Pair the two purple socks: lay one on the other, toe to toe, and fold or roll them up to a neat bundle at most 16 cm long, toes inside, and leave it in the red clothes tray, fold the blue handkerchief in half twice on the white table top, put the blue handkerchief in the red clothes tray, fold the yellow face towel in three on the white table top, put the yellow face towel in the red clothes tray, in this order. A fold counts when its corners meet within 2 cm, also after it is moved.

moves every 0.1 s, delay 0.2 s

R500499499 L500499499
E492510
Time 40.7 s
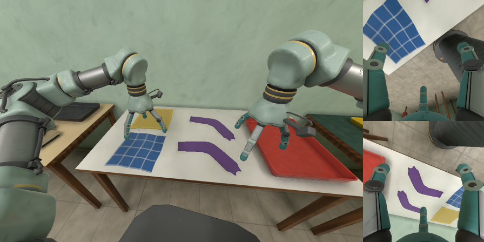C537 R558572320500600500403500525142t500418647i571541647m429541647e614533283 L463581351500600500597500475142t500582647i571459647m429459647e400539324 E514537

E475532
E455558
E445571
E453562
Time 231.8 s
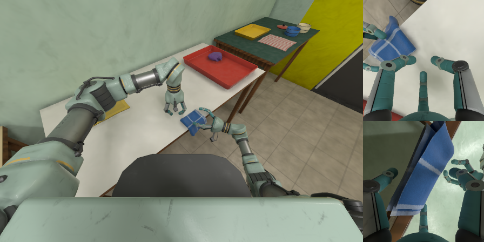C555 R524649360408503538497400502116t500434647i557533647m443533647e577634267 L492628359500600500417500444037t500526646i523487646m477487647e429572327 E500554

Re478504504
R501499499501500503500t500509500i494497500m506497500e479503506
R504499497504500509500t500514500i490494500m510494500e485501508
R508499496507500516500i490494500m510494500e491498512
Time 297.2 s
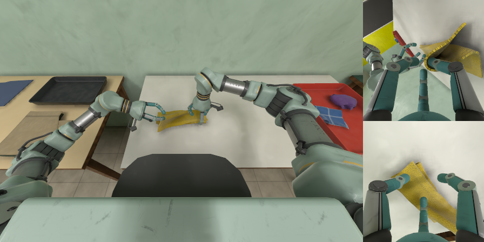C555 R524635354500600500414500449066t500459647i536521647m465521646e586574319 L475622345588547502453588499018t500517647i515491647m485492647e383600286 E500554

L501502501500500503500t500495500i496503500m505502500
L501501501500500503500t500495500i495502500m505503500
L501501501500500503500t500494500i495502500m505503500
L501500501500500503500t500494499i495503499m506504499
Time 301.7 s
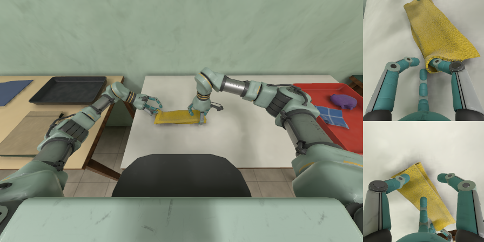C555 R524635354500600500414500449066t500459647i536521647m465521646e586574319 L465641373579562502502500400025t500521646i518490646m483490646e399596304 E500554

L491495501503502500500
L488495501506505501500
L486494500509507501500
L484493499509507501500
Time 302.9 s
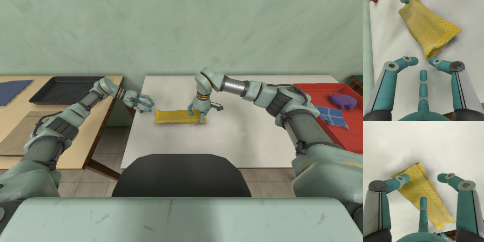C555 R524635354500600500414500449066t500459647i536521647m465521646e586574319 L454635374578562502486521403027t500522647i519490646m481489647e394591303 E500554

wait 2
L503496496504508503500t500508500i507496501m493496500
L505492493508517506500t500516500i514491501m486492500
L508489490512525510500t500518499i516490500m484491500
L509488488514529511500
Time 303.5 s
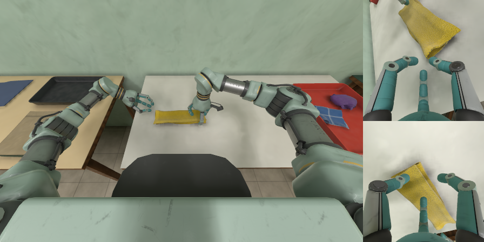C555 R524635354500600500414500449066t500459647i536521647m465521646e586574319 L454635373578562501484522404030t500523647i520489646m480489647e393590304 E500554

L511487487515530512500
L511488487515531512500t500502500
L512490487515531512500i501500500
L512492487514531512500
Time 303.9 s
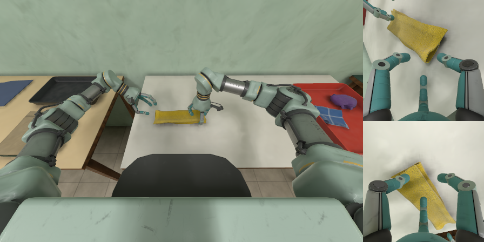C555 R524635354500600500414500449066t500459647i536521647m465521646e586574319 L456631369568573487450533420066t500541646i535479646m465480647e396582310 E500554

L514495486514531512500
L516498486514530512500
L518500486515530512500
L518501486515530512500
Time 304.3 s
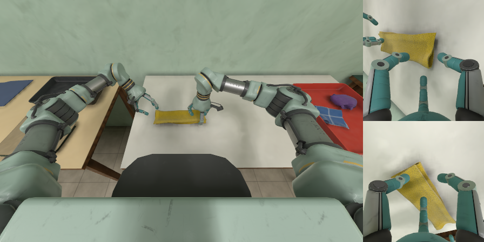C555 R524635354500600500414500449066t500459647i536521647m465521646e586574319 L460630365551583479422535449067t500541646i536480646m464480647e399576314 E500554

L519502486515531512500
L518502486514531512500
L518502486514531512500
L518503485514531512500
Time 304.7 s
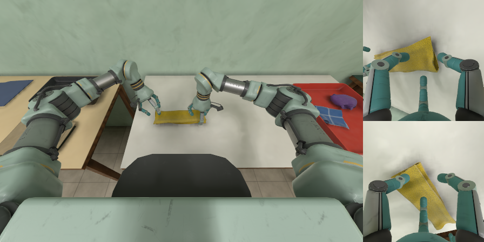C555 R524635354500600500414500449066t500459647i536521647m465521646e586574319 L464631361534592480407531480067t500541646i536480646m464480647e402573316 E500554

L518503485515530512500
L518503485515530512500
L517502486514529512500
L516502487512527511500
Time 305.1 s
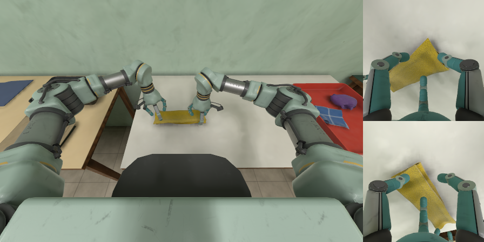C555 R524635354500600500414500449066t500459647i536521647m465521646e586574319 L469632357515598487403518518067t500541646i536480646m464480647e406569320 E500554

L511501491509519507500
hold
hold
L500499498
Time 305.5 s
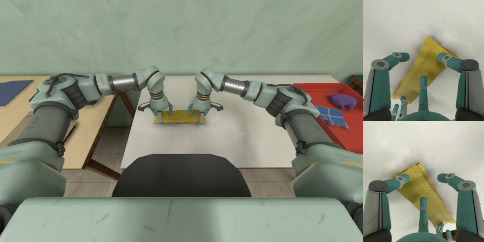C555 R524635354500600500414500449066t500459647i536521647m465521646e585574319 L474634354501600499412501548067t500541646i536480646m464480647e411565323 E500554

hold
hold
R499504498t500505500i496498500m504498500 L500505499t500495500i496502500m505503500
R498510498501501500500 L500512499
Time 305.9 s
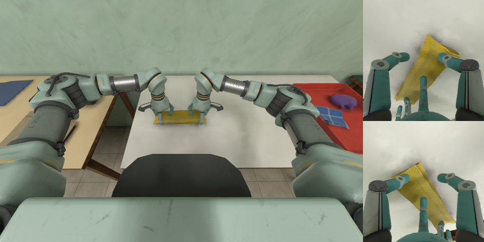C555 R524635354500600500414500449066t500459647i536521647m465521646e586574319 L474634353500600500414500551067t500541646i536480646m464480647e411565323 E500554

R497519498t500505500i496498500m504498500 L500521499t500495500i496502500
R497524498500502500500t500505500i496498500m504497500 L500527499t500495500i496502500m505503500
R498523498t500505500i496497500m504497500 L500526499t500495500i496502500m505503500
R498519498t500505500i496497500 L500521499t500495500i496502500m505503500
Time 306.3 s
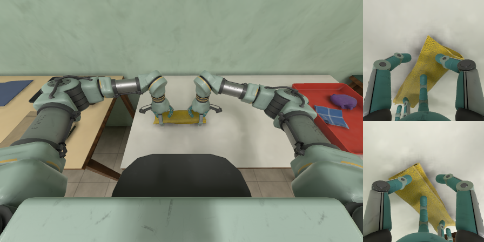C555 R524639354500600500414500449058t500464647i532519647m468519646e585576319 L474638353500600500414500550057t500536646i532481646m469482647e411567322 E500554

R499511499t500505500i496497500m504498500 L500511499t500495500i496502500m505503500
Rt500505500i496498500 Li496502500
R500507499t500501500i495498500m503498501 L499507499t500501500i496502500m500501500
Ri495498500 L499507500t500501500i496502500
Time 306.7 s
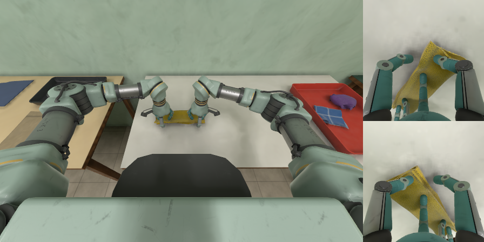C555 R523643355500600501413501450048t500468647i527515647m472517646e584580319 L474643355501600502414500550047t500532647i527484646m473484647e412571323 E500554

R500507499t500499500i496498500m503497500 Li496503500
R501507500i496497500m504497500 Li496503500
R501507500i496497500 L499506500i496503500m499501500
R501507500499500500500i496497500m500499500 Li496502500
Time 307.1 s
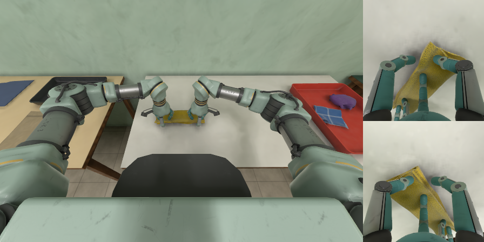C555 R523643355500600501413501450044t500468646i523513647m472517646e583580320 L474643355501600502414500550044t500532646i523487646m473483646e412571323 E500554

R501507500i495498500 L499506501i496502500
Ri495498500 Li496502500m498500501
R501507501i495498500m499499501 L499506501i496502500
Ri495497500m498499501 L500506501t500502501i496502500
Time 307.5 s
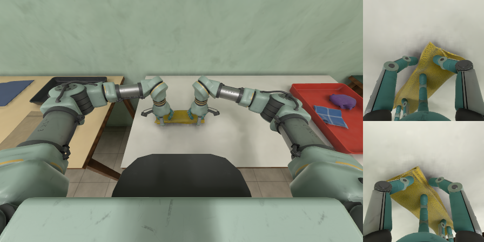C555 R523643355500600501413501451039t500469646i517510647m473517646e583580320 L474643355501600501414500550040t500531646i518490647m473482646e413571323 E500554

R501506501i495497500 L500506502i496502500
R501506501i495497500 Li496503500
Ri495497500 Li496503500
R501506502i495497500 L499505502i496503500
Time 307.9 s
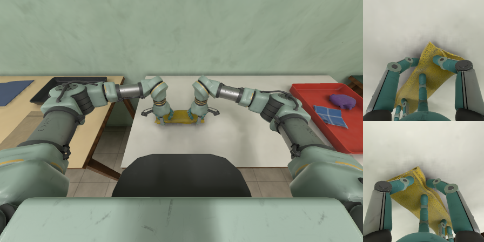C555 R523643356500600501413501451036t500469646i512507647m474517646e583580320 L474644356500600501413500550037t500531646i514492647m474482645e413571324 E500554

Ri495497500 Li495503500
Ri495497500 L499505502i495503500
R501505502i494496499 L500505502i495503500
Ri494496499 Li495503499
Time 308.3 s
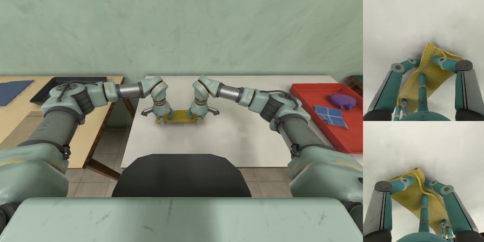C555 R523643356500600501413501450031t500470646i507505647m474518646e583580320 L474643356500600501414500550033t500530645i510494647m474481645e413571324 E500554

Rt500500501i498498498m499498500 L500505502i494503499
Rt500503499i494497496m503495499 Li494503499
R501505501t500507499i491495494m508493498
Rt500508498i490494493m509491497 L499504501t500501501i497502498m499503501
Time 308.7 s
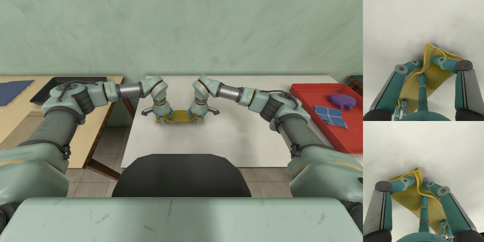C555 R523643356500600501413501450027t500470646i503502647m475518645e583580320 L474643356500600501414500550030t500530645i505497647m474482645e413571324 E500554

Lt500497500i494504496m503505500
Rt500505499i492495495m508493498 Lt500493499i490506493m508508498
Rm507493498 Lt500493498i489507492m509509497
Li491506494
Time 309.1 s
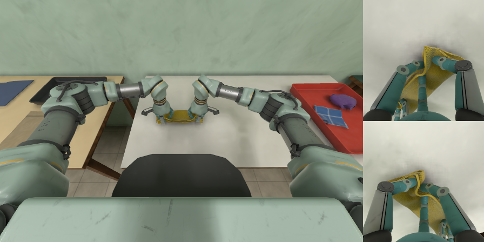C555 R523644357500600501413500450019t500476644i498500643m478515645e583580320 L475643356501600501414500550025t500528645i501499646m475482646e413571323 E500554

Rt500504499m508493497 Lt500495499i492505495m508509497
Ri493495495
hold
Rt500504499 Lt500496499i493505495m508508497
R503503498 L498503498
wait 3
R502503498
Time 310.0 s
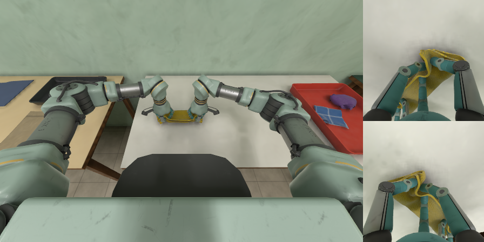C555 R523643356500600501413500450018t500477644i497500644m479515645e583580319 L475643356501600501414500551021t500524644i498500644m477484645e413571323 E500554

R502502498 L497502498
hold
hold
Lt500496499i493505495m509507497
hold
hold
L498502498
R502502499
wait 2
Ri493494495
Lm508507497
hold
Rt500504499
R502501499 L498501499i492505495
R502495500 L498495500
R502488502i492494495 L498488503t500496499
R502478507 L498478507i492506495m508506497
R502470511t500504499m508494498 L499470511t500496499m508506497
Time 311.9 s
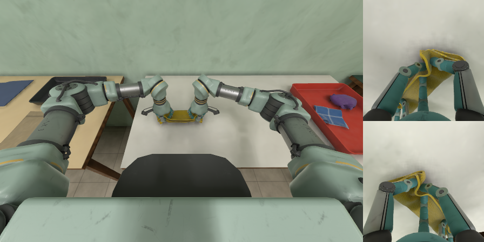C555 R523643356500600501413500450017t500478645i497500644m479514645e583579319 L475643356501600501414500551020t500524644i497500644m477485645e413571323 E500554

R501468513 L499467512
R501471511t500505499m509494497 L499471511t500496499
R501480507i492495494 L499480507m508505498
Lt500495499
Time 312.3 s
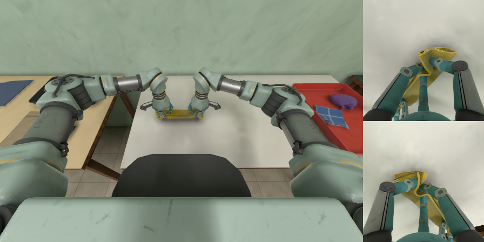C555 R523636359500600500413500450017t500478645i497499645m479513645e582574320 L475636359501600500414500551018t500523645i496501644m479488645e414566323 E500554

R502495501t500505498m509494496 L499495501m509505497
hold
Lt500495498m509506496
Rt500505498
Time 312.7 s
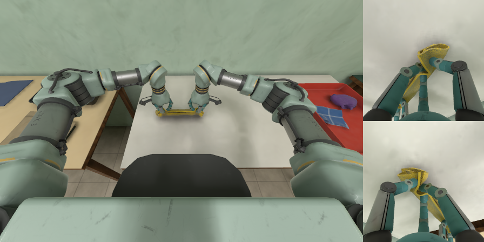C555 R523631361500600500413500450017t500478645i497499645m480513645e582571321 L475631361501600500414500551017t500522645i496501645m479488645e414563324 E500554

L498497499
R502491501 L498491501
R502481503 L498481503
R501466506 L499466505
R501453507 L499453506
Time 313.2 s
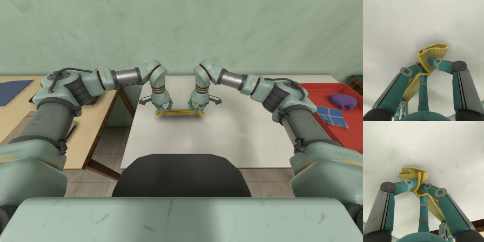C555 R523630361500600500413500450017t500479645i497499645m480513645e582571321 L474630361501600500414500551017t500522645i496501645m479488645e414562324 E500554

R502443504 L499443504
R502440500 L499440500
R502446497 L499446497
R501457496 L499457496
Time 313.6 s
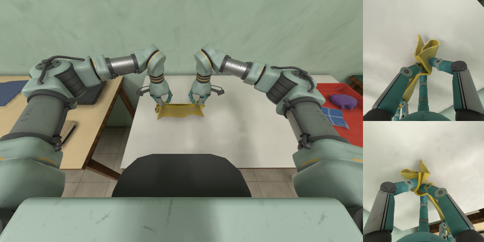C555 R523616363500600500413500450017t500479645i497499645m480513645e581562323 L475616363501600501414500551017t500522645i496501645m480488645e415554325 E500554

R501473497 L499472497
R501485498
hold
hold
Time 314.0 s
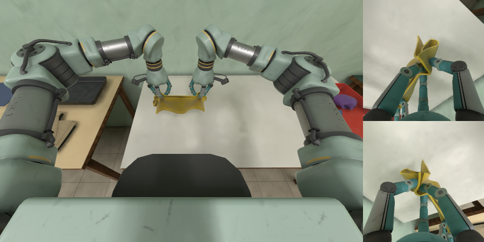C555 R523603362500600500413500450017t500479645i497499645m480513645e582552324 L475604363501600500414500551017t500522645i496501645m480488645e414545325 E500554

hold
hold
hold
R502498499
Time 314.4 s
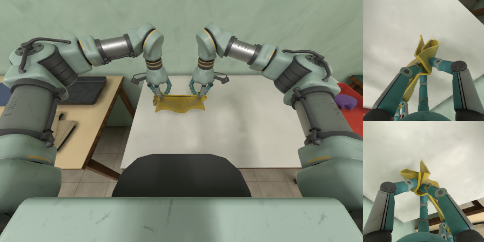C555 R523603362500600500413500450017t500479645i497499645m480513645e581552324 L475603362501600500414500551017t500522645i496501645m480488645e415544324 E500554

B500497500
B500492500
B500487500
B499481500
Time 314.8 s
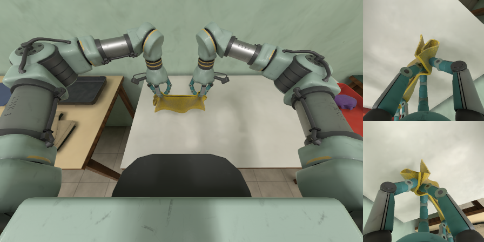C555 R523603362500600500413500450017t500479645i497499645m480513645e583552324 L475603362501600500414501551017t500522645i496501645m480488645e416544325 E500554

B499476500
B499470500
L500497498500500501500 B500466500
B499461500
